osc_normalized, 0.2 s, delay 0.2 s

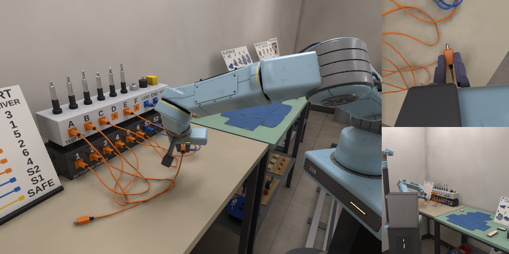R 617 -109 965, -14 -48 -86, -96 29 -1, 15. Base. Camera 733 525 1325, -20 -89 -41, -98 22 1

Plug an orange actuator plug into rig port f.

[0.024, 0.091, 0.158, 0.000, 0.000, 0.000, 1.00, 0.000, 0.000, 0.000]
